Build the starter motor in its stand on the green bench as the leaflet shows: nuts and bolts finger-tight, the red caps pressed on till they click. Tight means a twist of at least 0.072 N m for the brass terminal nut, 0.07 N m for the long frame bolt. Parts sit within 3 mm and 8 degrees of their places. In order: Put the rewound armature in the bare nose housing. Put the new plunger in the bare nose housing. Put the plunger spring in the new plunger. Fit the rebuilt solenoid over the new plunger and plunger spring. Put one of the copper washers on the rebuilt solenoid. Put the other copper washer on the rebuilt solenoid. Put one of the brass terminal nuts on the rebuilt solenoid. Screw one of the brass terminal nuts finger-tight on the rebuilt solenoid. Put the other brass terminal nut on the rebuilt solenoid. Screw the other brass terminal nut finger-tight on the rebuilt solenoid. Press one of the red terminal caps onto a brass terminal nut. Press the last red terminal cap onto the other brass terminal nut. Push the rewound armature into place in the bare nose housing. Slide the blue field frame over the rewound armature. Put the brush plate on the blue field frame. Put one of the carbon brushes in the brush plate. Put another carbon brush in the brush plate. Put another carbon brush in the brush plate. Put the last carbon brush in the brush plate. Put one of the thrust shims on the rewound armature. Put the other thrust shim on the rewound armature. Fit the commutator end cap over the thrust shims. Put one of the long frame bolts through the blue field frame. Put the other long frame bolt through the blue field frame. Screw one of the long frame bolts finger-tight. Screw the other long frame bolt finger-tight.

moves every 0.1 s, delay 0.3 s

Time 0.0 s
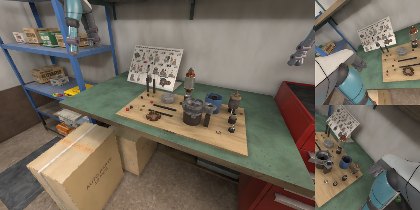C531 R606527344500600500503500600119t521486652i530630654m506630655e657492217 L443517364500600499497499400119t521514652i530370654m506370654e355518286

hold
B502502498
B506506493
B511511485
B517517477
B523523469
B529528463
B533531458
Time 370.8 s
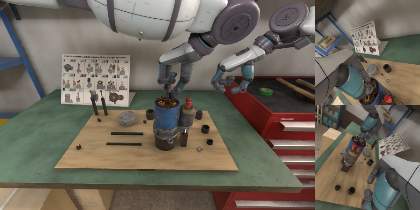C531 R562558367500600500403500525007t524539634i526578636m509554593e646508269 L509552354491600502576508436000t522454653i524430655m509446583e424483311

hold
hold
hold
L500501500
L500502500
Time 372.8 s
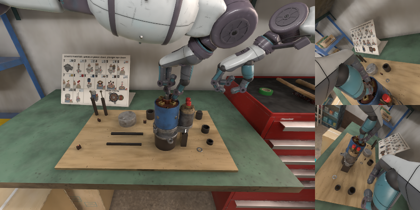C531 R562558367500600500403500525007t524539634i526578636m509554593e646508269 L509553354491600502576508436000t522456653i524428655m509446583e424484312

Lt500506500i499496500m500502504
Lt500502500m500502505
L500499500m500501504
L500492500
L499484500m500500503
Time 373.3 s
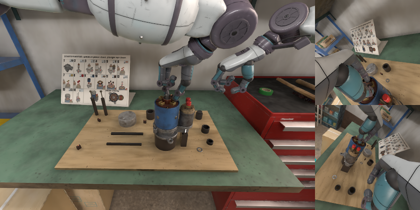C531 R562558367500600500403500525007t524539634i526578636m509554593e646508269 L509553354491600502576508436005t522461653i523424655m509447587e424484312

L496476499m500499503
L491475498500499500500e491488490
L477482497500498499500e479491489
L464494496500498499500m500499501e466497489
L453506494500497499500e456504490
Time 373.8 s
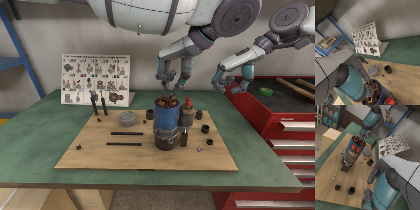C531 R562558367500600500403500525007t524539634i526578636m509554593e646508269 L507545354491600502577508436005t522460653i523424655m509447592e422480309

L449514493499497499500e453509490
L448519493499497499500e452513489
L449521494499496499500e453514487
L450522493499496499500e454514485
L450521493500496499500
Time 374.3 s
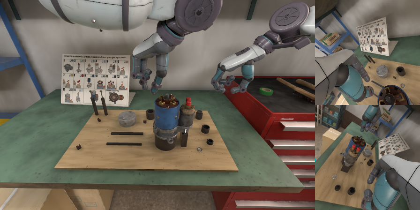C531 R562558367500600500403500525007t524539634i526578636m509554593e646508269 L485548351493600501580507440005t522460653i523424655m509446593e401482304

L449520493500496498500
L448521493499495498500
L448522494499495499500e456518477
L450522493500496499500e459518475
L451523493500496499500e459520473
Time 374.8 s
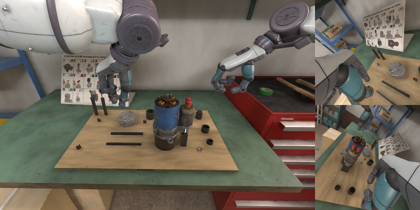C531 R562558367500600500403500525007t524539634i526578636m509554593e646508269 L459558348496600501584503446005t522460653i523424655m509446593e377492295

L451525493500496499500e461523473
L452528494500496499500
L456532494500496499500
L463538495500497499500
L471541496500497499500e481523485
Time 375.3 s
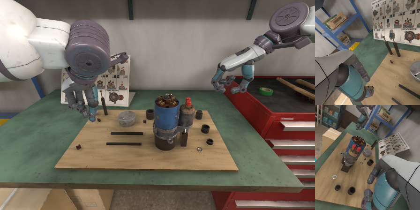C531 R562558367500600500403500525007t524539634i526578636m509554593e646508269 L434571344499600500588501452005t522460653i523424655m509446593e356503282

L482539497
L492532499
L498519500
L500507500
hold
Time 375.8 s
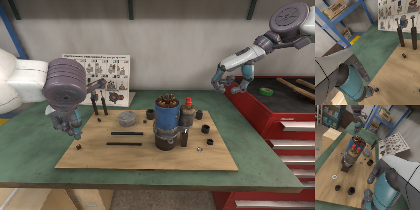C531 R562558367500600500403500525007t524539634i526578636m509554593e646508269 L421590343500600500590500455005t522460653i523424655m509446593e347514276

hold
hold
hold
L499509500t500502500i500498500
L498518500
L498522500e502506504
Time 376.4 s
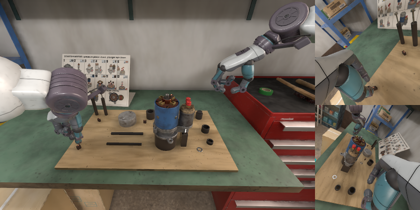C531 R562558367500600500403500525007t524539634i526578636m509554593e646508269 L421592343500600500590500455005t522460653i523424655m509446593e347515276

L499519500t500501500
L500513500
L501509500
hold
L500502500
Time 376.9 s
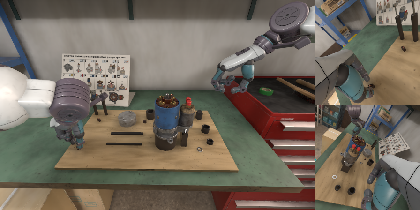C531 R562558367500600500403500525007t524539634i526578636m509554593e646508269 L421600342500600500590500456008t521462653i523422655m509446593e347518277

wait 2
Lt500498500i500503500
Lt500495500i501506500
Lt500495500i501507500
Lt500495500i501507499
Lt500496500i501507499
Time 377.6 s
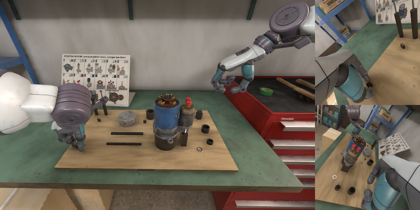C531 R562557367500600500403500525007t524539634i526578636m509554593e646508269 L421601343500600500590500456007t522462653i523423656m509446593e348518277

Lt500496500i501506500
Lt500499500i500501500
Lt500496498i500504498m500500498
Lm500501496
L500500500t500493498i501506498
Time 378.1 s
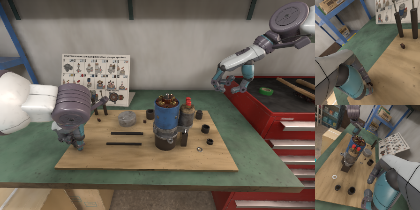C531 R562558367500600500403500525007t524539634i526578636m509554593e646508269 L421601343500600500590500456000t522456654i525431656m509446593e347518278

Lm500500496
Lt501494499m500500496
Lt501495499m500500496
L500499500
L500493500m500499498
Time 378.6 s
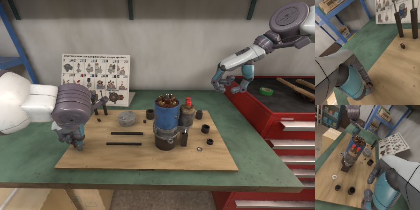C531 R562558367500600500403500525007t524539634i526578636m509554593e646508269 L421601343500600500590500456000t521455653i525431655m509446588e347519277

L502486500500501501500
L510477500
L520472501500501501500e513482511
L531469502500502501500e521476518
L539468503500503501500e527475523
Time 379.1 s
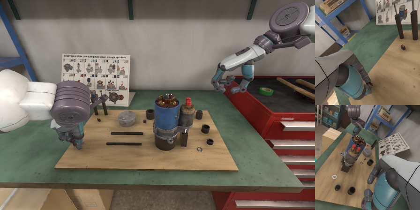C531 R562557367500600500403500525007t524539634i526578636m509554593e646508269 L421598343500600500589500455000t521455653i525431655m509445584e348517278

L544469502500503501500e530476525
L545470502500503501500e532477525
L545471502500504501500e533476523
L545470502500504501500e533476521
L545470502501504500500e534478519
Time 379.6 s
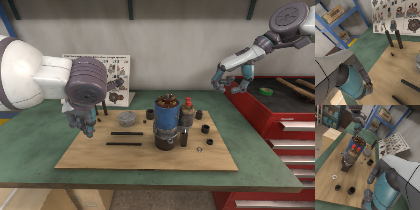C531 R562558367500600500403500525007t524539634i526578636m509554593e646508269 L439582343498600501587502451000t521455653i525431655m509445584e362505289

L545470502501504500500e536479518
L544470503501504501500e537478516
L545470502501504501500e538479515
L545471502501504501500e538480513
L545470502501504501500e539479511
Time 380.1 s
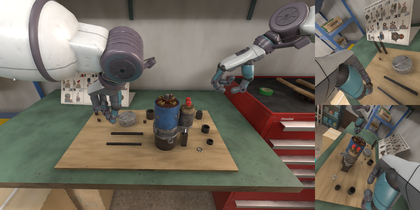C531 R562558367500600500403500525007t524539634i526578636m509554593e646508269 L462567344497600503584504445000t521455653i525431655m509445584e380493298

L544471502500504501500e539480509
L544471502500503500500e539482508
L543474503501503500500e538484507
L540478502501503500500e536486506
L531491502
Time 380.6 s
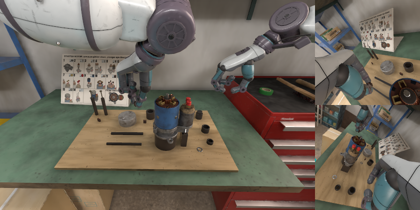C531 R562557367500600500403500525007t524539634i526578636m509554593e646508269 L484552345495600504580507440000t521455653i525431655m509445584e400483304

L520504501
L509514501
L502516501
L499511500
hold
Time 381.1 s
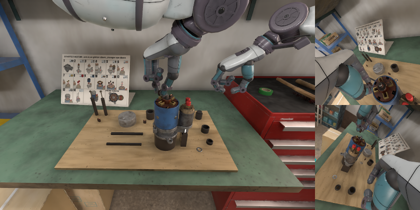C531 R562558367500600500403500525007t524539634i526578636m509554593e645508269 L500547346494600505578507438000t521455653i525431655m509445584e413481308

hold
hold
L501501500499499500500
L501501501498497500500
L501502502
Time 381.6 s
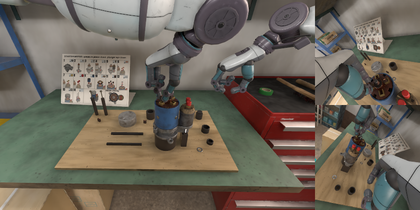C531 R562558367500600500403500525007t524539634i526578636m509554593e646508269 L500550346495600505578507438000t521455653i525431655m509445584e413482308

L501502502
L501502501
hold
hold
hold
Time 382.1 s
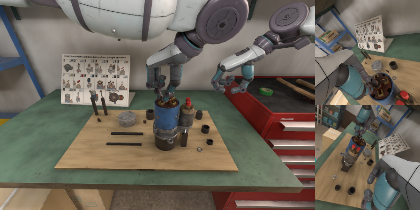C531 R562558367500600500403500525007t524539634i526578636m509554593e646508269 L501551347495600503579506440000t521455653i525431655m509445584e414483309

hold
L500501500
L500502499
L500503499
L500502500
L500501501
hold
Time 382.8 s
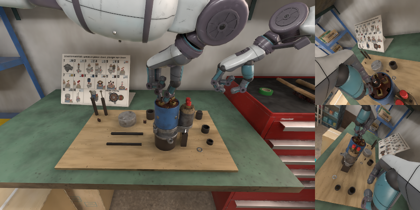C531 R562558367500600500403500525007t524539634i526578636m509554593e646508269 L501552346495600503579506440000t521455653i525431655m509445584e414483309

L499501501
Lt502495499m500500499
L500501500
hold
L501502500
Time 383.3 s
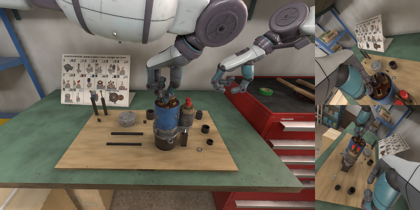C531 R562558367500600500403500525007t524539634i526578636m509554593e646508269 L501552347495600503579506440000t521455653i525431655m509445583e414483309

L500502500
L500503500
hold
hold
hold
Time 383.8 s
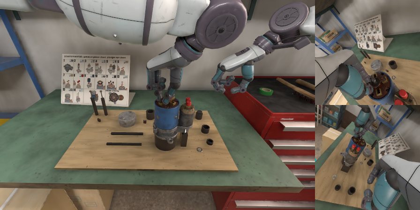C531 R562558367500600500403500525007t524539634i526578636m509554593e646508269 L501553347495600503579506440000t522455653i525431655m509445583e414484310

Lt500498499i500503499
Lt499500500i500501500
Lt500501500i500499500
hold
Lt501501500i500499500
Lt501501500i500498500
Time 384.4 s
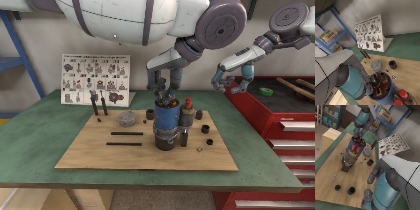C531 R562558367500600500403500525007t524539634i526578636m509554593e646508269 L501553347495600503579506440000t521456653i524430655m509445583e414484310

Lt500505500i499494500m500500501
Li499492500m500500503
Lt499502500i499494500
Li500498500m500500503
R500500495500502500500 L500496500i500501500m500500503
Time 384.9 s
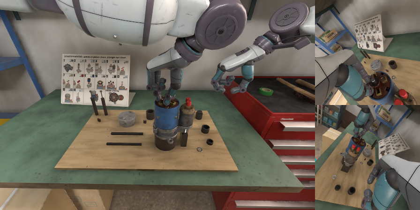C531 R562558367500600500403500525007t524539634i526578636m509554593e646508269 L501553347495600503579506440005t522460653i524425655m509445584e414484310

R501500486500506500500 L500489500
R502499477500510500500 L497484501500502500500m500500503e496491493
R502499471501514500500 L492483503501504500500m500500503
R502499469501517500500 L481488508501507500500
R501499470500518500500 L469498515500512500500m500500503
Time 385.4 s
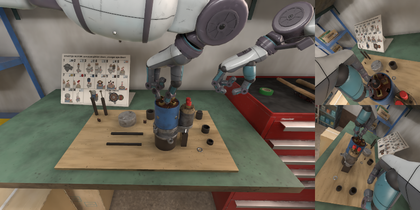C531 R562558362500600499405500532007t524539634i526578636m509554593e649508263 L501550347495600503579506439005t521460653i524423655m509446588e414482308

R500500472500518500500 L460507520500516500500e451513487
R500500472500517500500 L458512521500517500500e449515485
R501500472500515500500 L461511519501518500500
R502498473500512501500 L464510517501518500500
R502500480500509500500 L466511516501519500500
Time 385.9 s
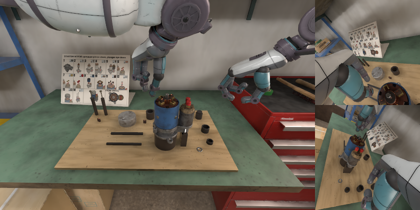C531 R563558348501600500420500560007t524539634i526578636m509554593e657509246 L486549354495600504564506423005t521460653i524423655m509446592e395485303

R500500491 L467511517501519500500e453532483
L467511517501518500500e454537483
R499501501 L466511518500518499500
L467510517501518499500
L468509515501518499500
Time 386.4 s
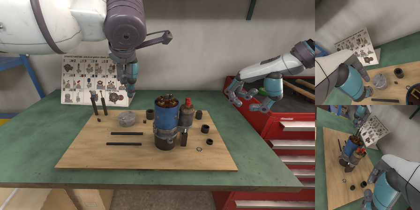C531 R563557340500600501428500570007t524539634i526578636m509554593e660511239 L469554363496600506536507407005t521460653i524423655m509446593e371499295

L468510514501518500500e467522474
L467510516501518500500e469521473
L466511518501518499500e471522473
L465512518500518499500e473523474
L463512518500519499500e477522476
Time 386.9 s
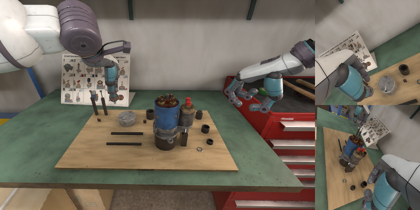C531 R564557340500600501428500570007t524539634i526578636m509554593e660511239 L452559372498600507505508400005t521460653i524423655m509446593e353512283

L462512519501519499500e480519477
L461514520501517499500
L462517520501515499500
L469520516500512499500
L481521510500508499500
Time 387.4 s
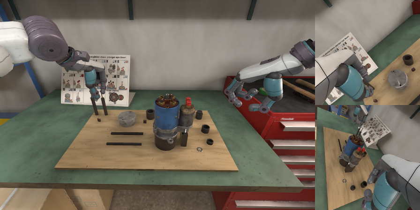C531 R564557340500600500428500570007t524539634i526578636m509554593e660511239 L434565381501600508473508404005t521460653i524423655m509446593e343521271

L492517505500504499500
hold
hold
hold
hold
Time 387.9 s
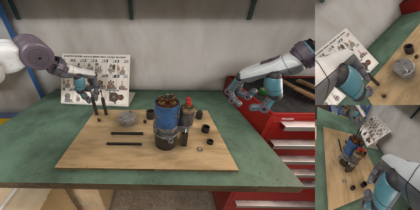C531 R564557340501600500428500570007t524539634i526578636m509554593e660511239 L425573386504600508461509408005t521460653i524423655m509446593e340527269

L500510500t500501500
L500520500500501500500e499503499
L500528499
L500528500
L501529499
